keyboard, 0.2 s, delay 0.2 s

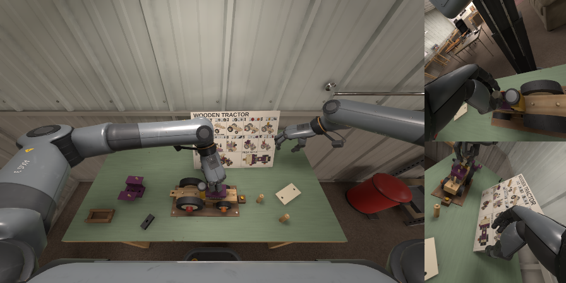R 322 512 394, 0 100 1, -94 0 35, 43, tips 17 17 123, 26 77 125, 6 76 124, -13 40 67. L -6 531 238, -2 100 -1, -47 0 88, 16, tips 17 -31 123, 25 -63 124, 6 -62 124, -14 -43 57. Base. Head 0 50. Camera 1527, 0 77 64, 100 0 0

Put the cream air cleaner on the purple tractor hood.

L> f3 x15
